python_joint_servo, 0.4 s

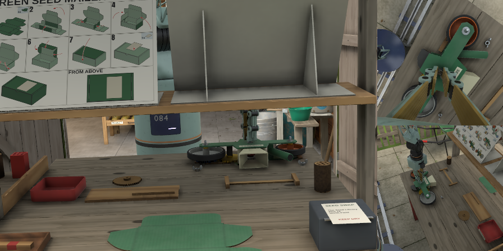R joints -31 41 124 -2 15 99, 570 315 941, 0 -1 -100, 92 40 0, 15. Torso joints 231. Camera 2398 170 1363, -98 -3 -21, -2 100 -5
arm.servo_j([-0.533, 0.714, 2.164, -0.032, 0.265, 1.728])
arm.gripper.move(0.015)
torso.move(0.231)

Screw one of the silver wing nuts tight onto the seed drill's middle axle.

arm.servo_j([-0.528, 0.713, 2.166, 0.001, 0.260, 2.353])
arm.gripper.move(0.001)
